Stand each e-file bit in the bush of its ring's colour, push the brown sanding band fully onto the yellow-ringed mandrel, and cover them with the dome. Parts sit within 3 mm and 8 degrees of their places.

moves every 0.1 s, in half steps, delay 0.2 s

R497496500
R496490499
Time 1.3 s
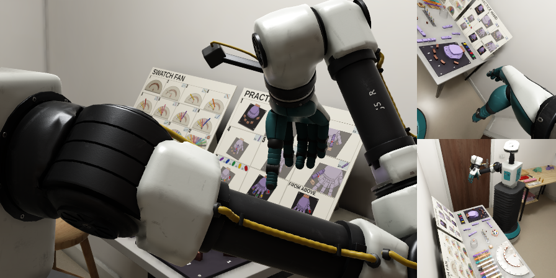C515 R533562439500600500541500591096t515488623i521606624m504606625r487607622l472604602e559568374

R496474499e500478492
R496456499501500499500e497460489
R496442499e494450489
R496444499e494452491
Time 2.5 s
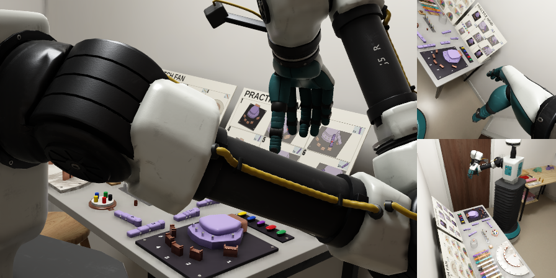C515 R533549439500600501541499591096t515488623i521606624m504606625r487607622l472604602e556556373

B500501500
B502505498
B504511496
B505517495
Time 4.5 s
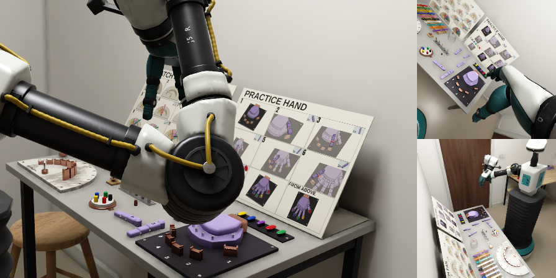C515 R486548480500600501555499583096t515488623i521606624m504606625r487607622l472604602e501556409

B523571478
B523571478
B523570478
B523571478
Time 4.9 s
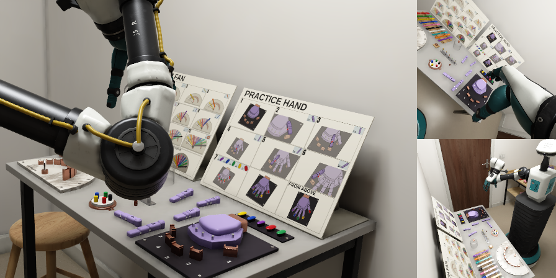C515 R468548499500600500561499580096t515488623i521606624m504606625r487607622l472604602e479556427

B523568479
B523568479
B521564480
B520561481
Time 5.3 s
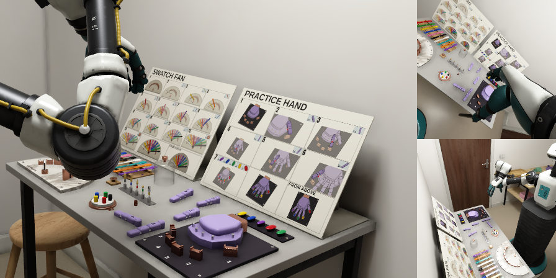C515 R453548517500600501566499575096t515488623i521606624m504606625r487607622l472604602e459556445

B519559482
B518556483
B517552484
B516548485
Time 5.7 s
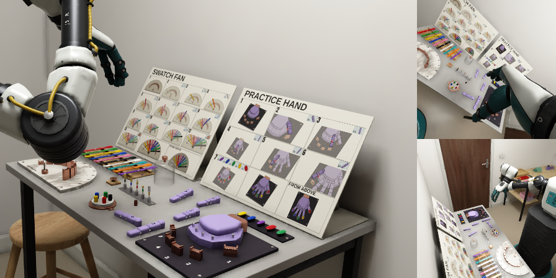C515 R441548535500600501570500572096t515488623i521606624m504606625r487607622l472604602e442556463

B514543486
B512540487
B511535489
B510530491
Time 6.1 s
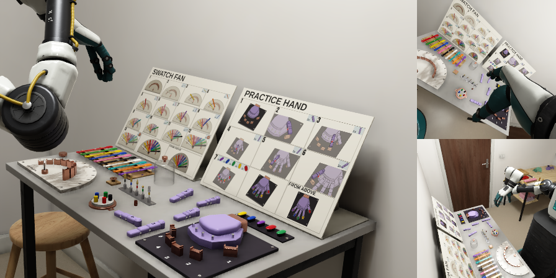C515 R432548549500600500573500569096t515488623i521606624m504606625r487607622l472604602e430556477

B508524493
B506519494
B504514496
B502509497
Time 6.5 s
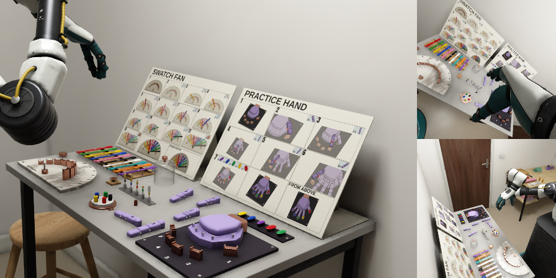C515 R427548558500600500575500567096t515488623i521606624m504606625r487607622l472604602e422556486

hold
hold
hold
hold
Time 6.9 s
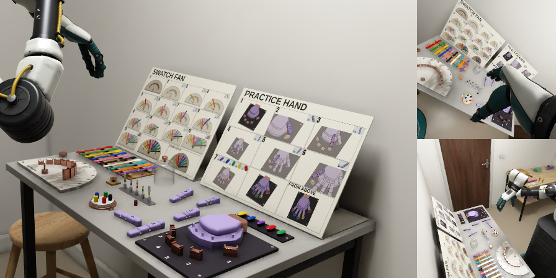C515 R426548560500600500575500566096t515488623i521606624m504606625r487607622l472604602e420555489

hold
hold
hold
R494498503501500501500
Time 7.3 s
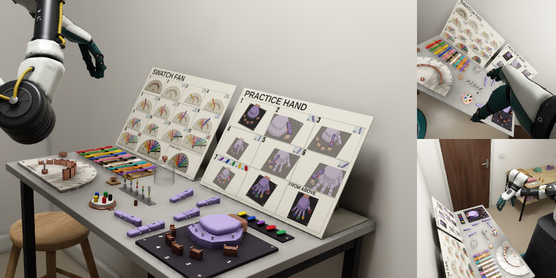C515 R426548559500600501575499566096t515488623i521606624m504606625r487607622l472604602e420556490

R493498507504500504500
R489500511507500507500
R484500518511500511500
R480500522514502514500
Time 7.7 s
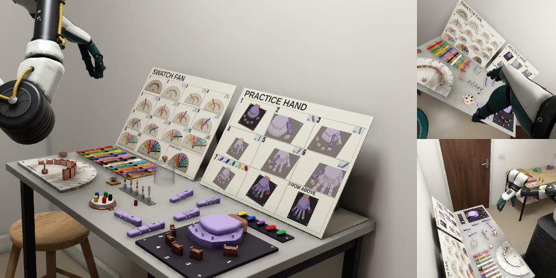C515 R425548560498600502575500566096t515488623i521606624m504606625r487607622l472604602e420556490

R476500527515502519500
R471500528518502524500
R467498532522502528500
R463496534524504533500
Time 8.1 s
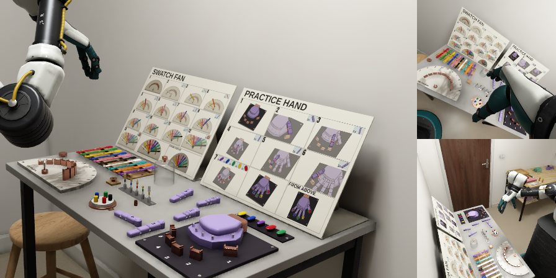C515 R421549565488599512576501565096t515488623i521606624m504606625r487607622l472604602e419557490

R457492536525506537500
R453488538526506544500
R453482538529508550500
R453476538531510557500
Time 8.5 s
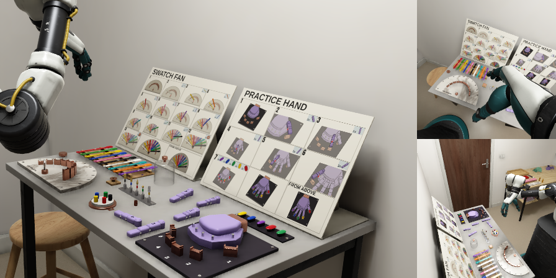C515 R413549572467590528576508564096t515488623i521606624m504606625r487607622l472604602e418560489

R453470535529512564500
R454462534528514571500
R462452532528516579500
R470444529526518586500
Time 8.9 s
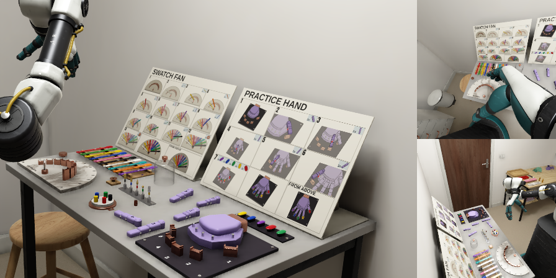C515 R404543579439564547574526562096t515488623i521606624m504606625r487607622l472604602e415564487

R481438524525518594500
R494434520522518599500
R514434514519518605500
R532434510516518613500
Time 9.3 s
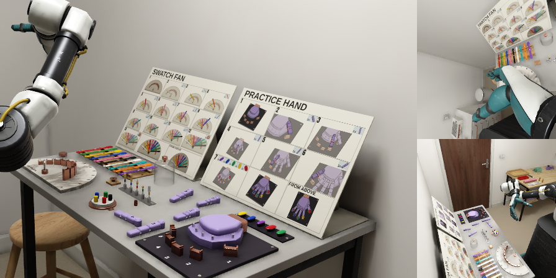C515 R398531585422511562557555561096t515488623i521606624m504606625r487607622l472604602e412568485

R552438505513518619500
R572448502513518625500
R592462497512518629500
R609482491512516634500
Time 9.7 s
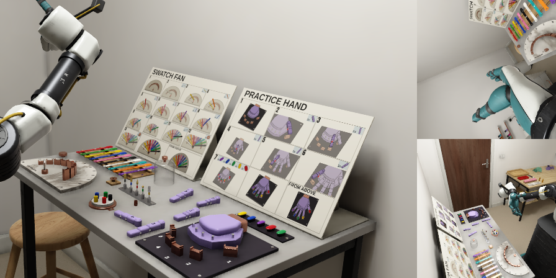C515 R407516587446451569512576564096t515488623i521606624m504606625r487607622l472604602e408572482

R626502486512514637500
R635526480514514640500
R642548473517516640500
R639564467521518636500
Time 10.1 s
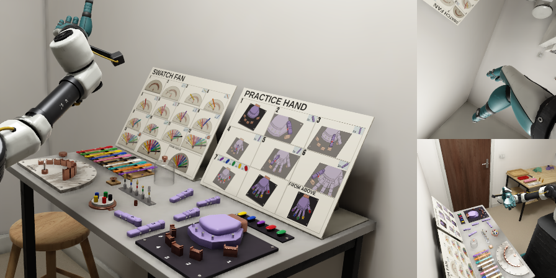C515 R432513584514426566456555571096t515488623i521606624m504606625r487607622l472604602e402576478

R625566464524522622500
R604556466526526601500
R582540467525530579500
R564522468522532562500
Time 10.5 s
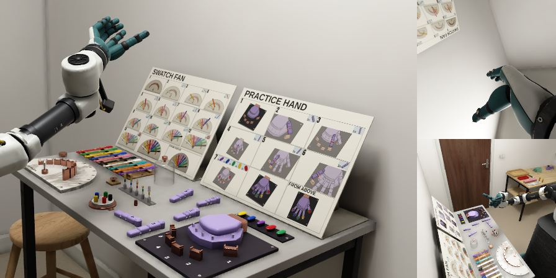C515 R461526576576458551443495582096t515488623i521606624m504606625r487607622l472604602e397579475

R548506472518532547500
R536498473512532538500
R526498478510530535500
R517506478507528535500
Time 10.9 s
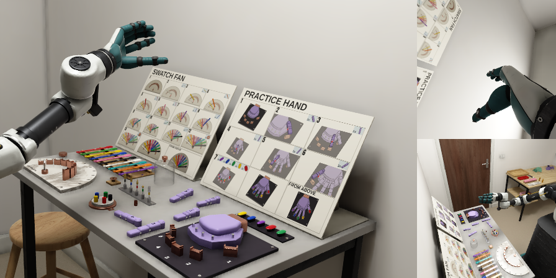C515 R474533568595489529469464588096t515488623i521606624m504606625r487607622l472604602e395581476

R513512479505526534500
R506520480503524534500
R500524483501520535500
R494532486500516540500
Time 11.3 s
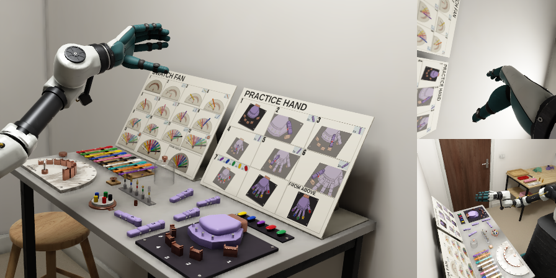C515 R479536563599511511495455589096t515488623i521606624m504606625r487607622l472604602e395584481

R493538487501514541500
R492546489502514545500
R493554493504514550500
R493560496507512552500
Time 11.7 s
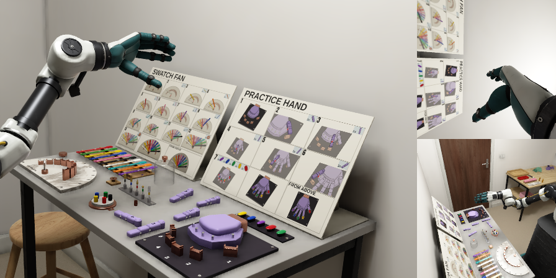C515 R478545559593537501517456588096t515488623i521606624m504606625r487607622l472604602e396586486

R492568500511512557500
R489572500512514561500
R486568500512514561500
R483564503514516560500
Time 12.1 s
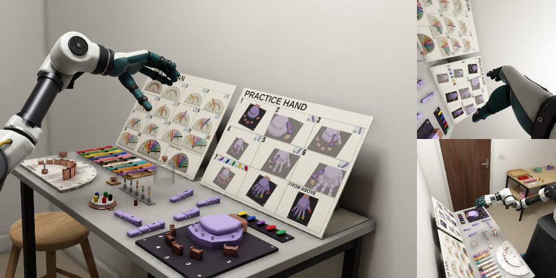C515 R476559558573568497539462584096t515488623i521606624m504606625r487607622l472604602e398587491

R480558503512516555500
R479552504509516552500
R477544503508516548500
R477536503508514542500
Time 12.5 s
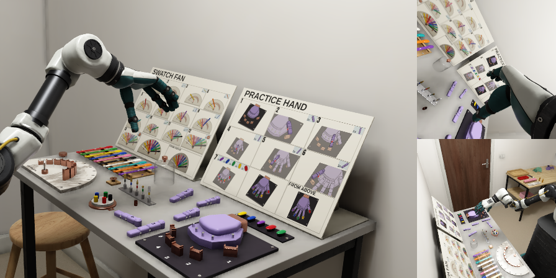C515 R472573558541591498560475575096t515488623i521606624m504606625r487607622l472604602e400586494

R476530501505512537500
R479524501503510531500
R482516501503510525500
R484512501500508520500
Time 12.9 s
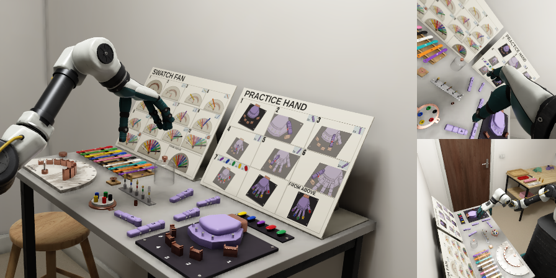C515 R467581559514599499572490568096t515488623i521606624m504606625r487607622l472604602e401585495

R487508501500506514500
R490502501500502508500
R494498500
hold
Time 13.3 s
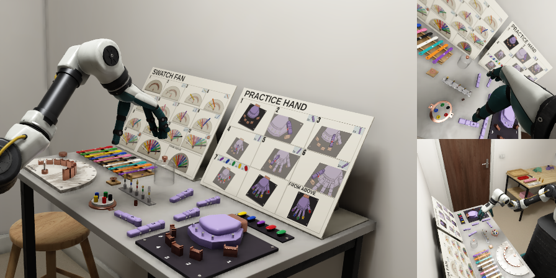C515 R464584559501600500576499565096t515488623i521606624m504606625r487607622l472604602e402585497

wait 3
R496496501
R494494503
hold
R496494501
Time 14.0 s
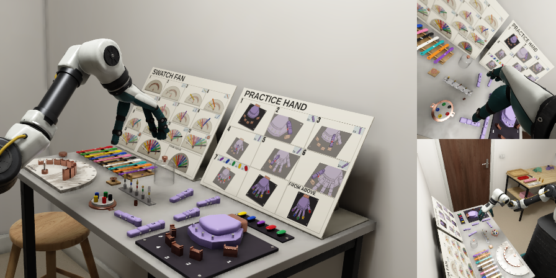C515 R464584559500600500576500565096t515488623i521606624m504606625r487607622l472604602e402585497

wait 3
Rm500499500
Ri498500500m500488501r500494501l500499501
Ri496500500m500457488r500467498l502482507
Ri495500500m501442464r502438474l505451500
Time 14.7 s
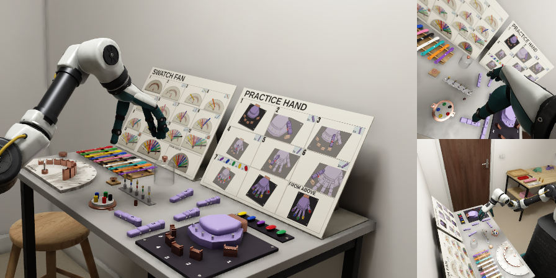C515 R463584559500600500576500565096t515488623i521606624m504606625r487607622l472604602e402585497

Rm502456455r502444453l507437474
Ri498500500m502480465r503469452l505456454
Rm501495485l503484459
Rm501498493l500500480
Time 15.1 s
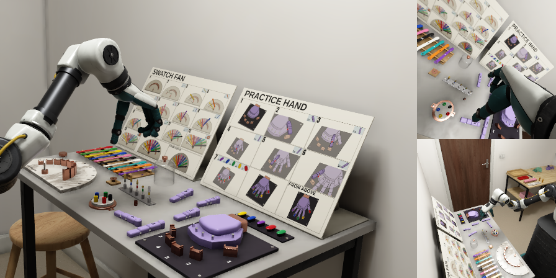C515 R463584559500600500576500565073t515488623i516605624m505548594r489547598l476555602e402585497

Rm500499495l501500496
R499504501t500510501i500490501r500501496l501500497
R499520501t500512501i500489501
R496544501501498501500t500514501i500486501
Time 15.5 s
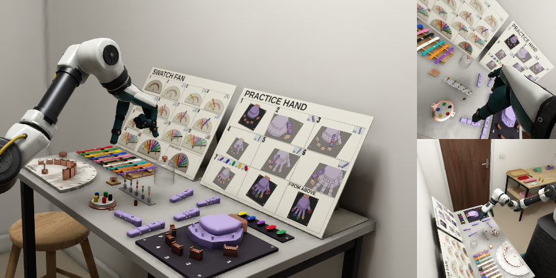C515 R463584559500600500576500565071t515488623i516605624m506544576r490540570l478539562e402585497

R496566501501494501500t500512500i500487500
R493580507500488500500t500513500i500487500
R490588521500484500500t500513500i500488500
R480574545500484500500t500512500i500488500
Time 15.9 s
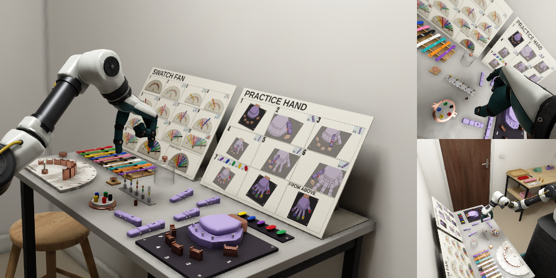C515 R463592559500600500575500566048t515503624i516589625m506543574r490540567l479539559e399587495

R472542572500486500500t500510500i500488500
R465512587500486497500t500509500i500488500
R465498587500484497500t500509500i500489500
R470498575500484500500t500509500i499495500
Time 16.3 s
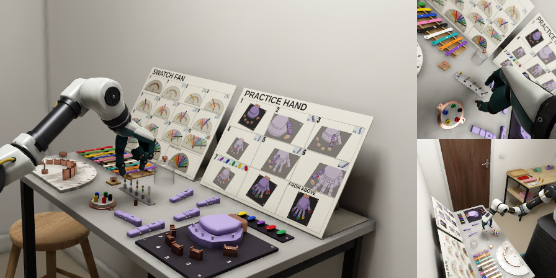C515 R461606566499600500568500573025t515518624i516574625m506543574r490540567l479539559e391596504

R477500559500484500500t500509500i500495500
R481506544500488500500t500506498i500492498m500500499r500500499
R488512525t500502500i500498500m500501500
R494512511500498500500t500507498i501493498m500500499
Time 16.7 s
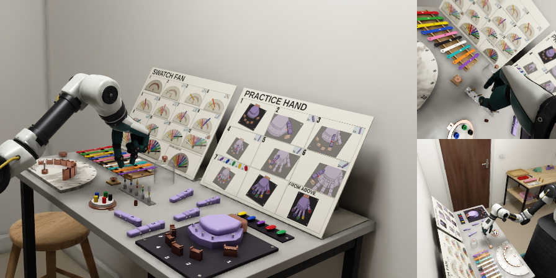C515 R455607582500600500560500580010t515528625i515564626m506543574r490540567l479539559e386599524

Rt500500501i500503501m500500501
Rt500504499i500496499m500500499
Rt500497501i499504501m500500501
hold
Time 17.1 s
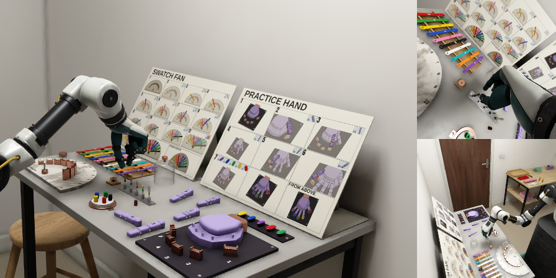C515 R454609585500600500557500582001t515534623i516558624m506543574r490540566l479539559e384599527

hold
hold
hold
hold
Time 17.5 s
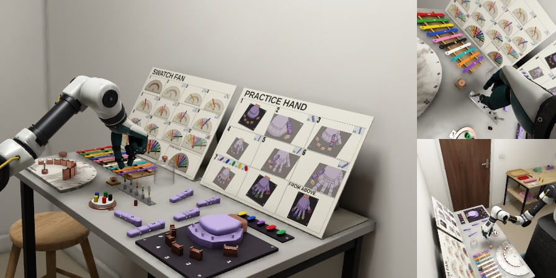C515 R454609585500600500557500582006t515532624i515561625m506543575r490540566l479539559e383599527

R496510499
R496524499
R496532499
R496526501
R496518501
R497510500
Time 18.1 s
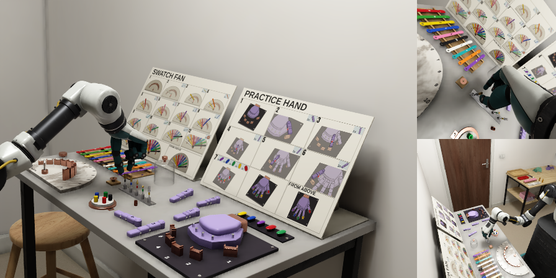C515 R454614585499600500557500582006t515531624i515562625m506543575r490540566l479539559e381601526

hold
hold
R497498500
hold
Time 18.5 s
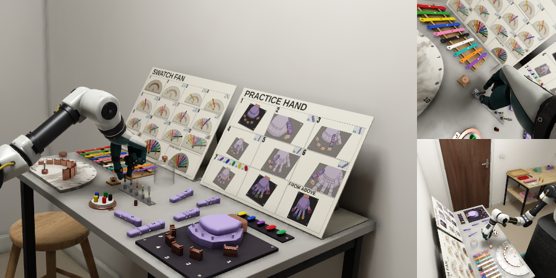C515 R454616585500600500557500582006t515531624i515562625m506543575r490540566l479539559e381601526

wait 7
Rt500505500i501496500
R497494500
Rt500505500i501496500
Rt500502500
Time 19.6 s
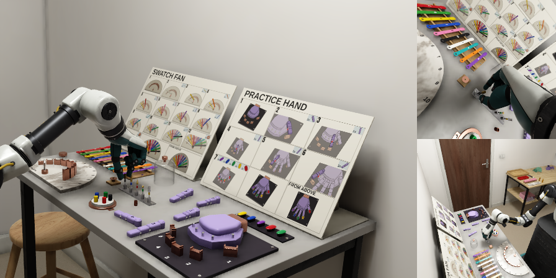C515 R454617585500600500557500582005t515532624i516561625m506543575r490540566l479539559e380601526

Rt500502499i500498499m500500498r500500498l500500499
Rm500500499r501500500l500501500
Rt500502499i500498499m500500498r500500499l500500499
Rm500500498r500500498l500500499
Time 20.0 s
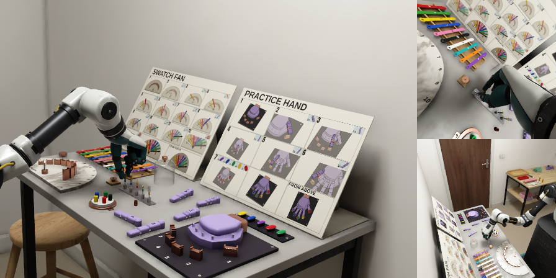C515 R454616585500600500557500582000t515537624i516557625m506543574r490540566l479539559e381601526

Rl500500498
Ri500499500m500500498
Rr500501499
hold
hold
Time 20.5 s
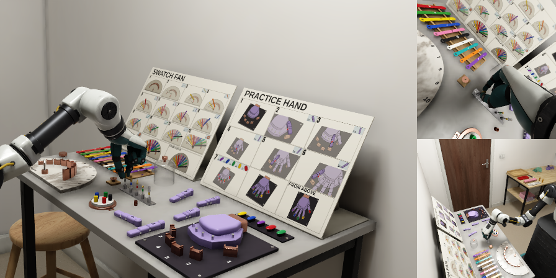C515 R454616585500600500557500582000t515537624i516556625m506544571r490540563l478539557e381601526

hold
R499496501
R497494503
R497490503r500500499
R496484501
R497478500
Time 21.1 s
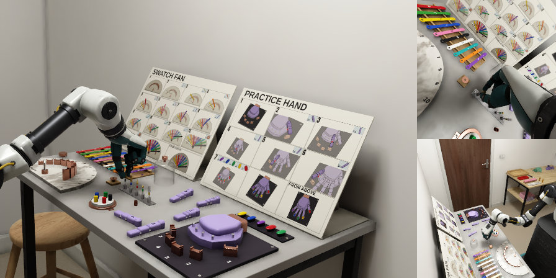C515 R454616585500600500557500582000t515537624i516557625m506544571r490541563l478539557e381601526

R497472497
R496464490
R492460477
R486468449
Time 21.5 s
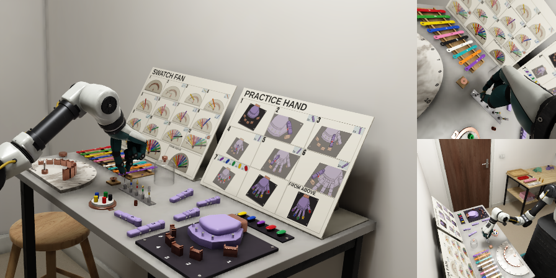C515 R453612585500600500557500582000t515537624i516557625m506544571r490541562l478539557e382600526

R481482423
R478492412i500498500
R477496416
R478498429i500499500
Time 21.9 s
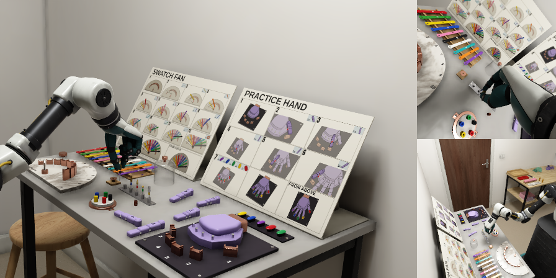C515 R451608574500600500558500582000t515537624i516557625m506544571r490541562l478539557e384600515

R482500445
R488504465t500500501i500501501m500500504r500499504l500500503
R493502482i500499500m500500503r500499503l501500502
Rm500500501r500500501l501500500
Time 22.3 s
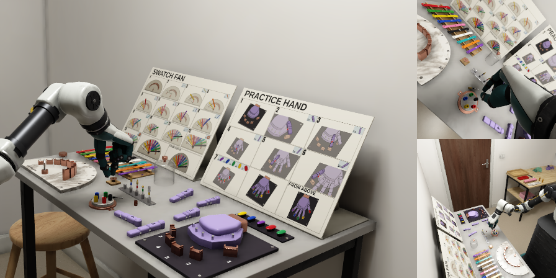C515 R448608560500600500557500582000t515538623i516555625m506544571r490541562l478539557e386594489

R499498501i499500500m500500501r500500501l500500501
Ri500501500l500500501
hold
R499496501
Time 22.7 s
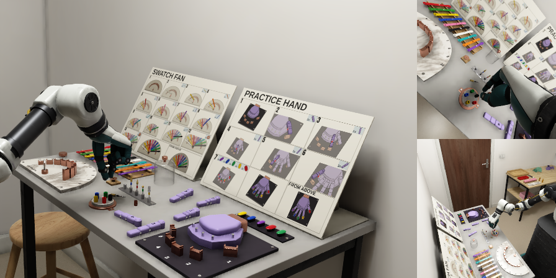C515 R447608559500600500557500582000t515538624i516555625m506543573r490540565l479539559e387591483

hold
R500498511500506500500
R503498531500516500500
R504498550499524499500
R504498558499528499500
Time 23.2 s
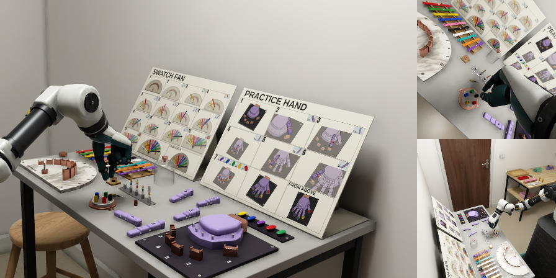C515 R447608559500600500558500581000t515538624i516555625m506543574r490540566l479539560e386592484

R504498552499522499500
R502498540
R501498524
hold
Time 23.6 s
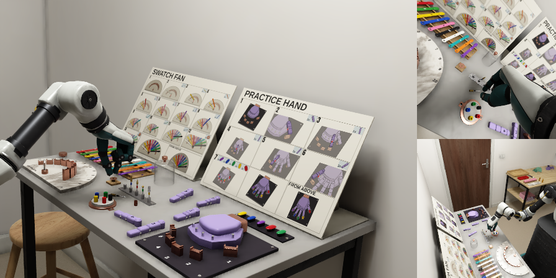C515 R448609569500600500571500571000t515538624i516555625m506543574r490540566l479539560e380602509

hold
hold
hold
hold
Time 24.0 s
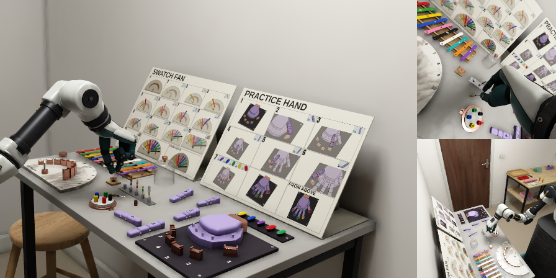C515 R449609572500600500572500570000t515538624i516555625m506543574r490540566l479539560e378603515

Rt500493501i499509502
Rt500481503i498526503
Rt500465502i498533502
Rt501464500i499540497
Rt501472497
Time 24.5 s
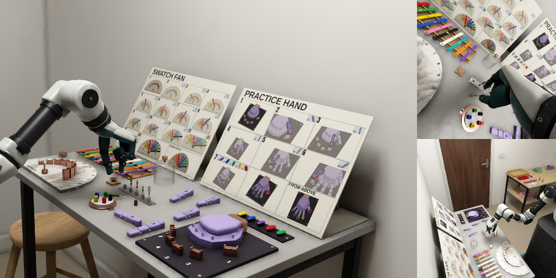C515 R449609572500600500572500570016t515527627i515572628m506543574r490540566l479539560e378603515

Rt500481496i501514497
Rt499489497i501505498
Ri501503499
hold
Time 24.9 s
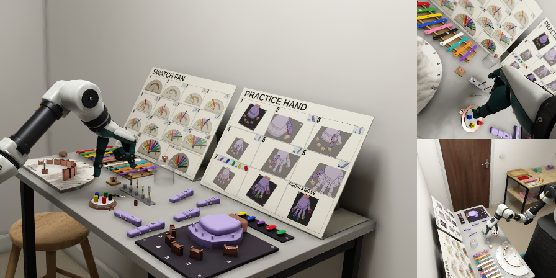C515 R449609572500600500572500570066t516492624i515603624m506543574r490540566l479539560e378603515

Rt500514501i500485500
Rt500516500i500482498
Rt500514498i500485495
Rt500509492i501486483
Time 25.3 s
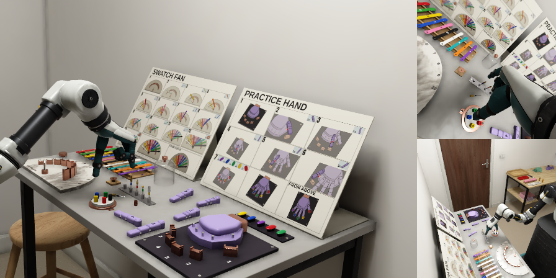C515 R449609572500600500572500570059t515496624i515596625m506543574r490540566l479539560e378603515

Rt501511485i501488486
Rt501510486i501490490
Rt501512490i501491498
Rt501511496i502488500
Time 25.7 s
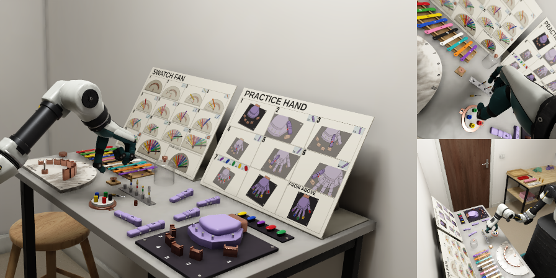C515 R449609572500600500572500570032t516512613i516577609m506543574r490540566l479539560e378603515

Rt501509498i501490500
Rt501510499
hold
hold
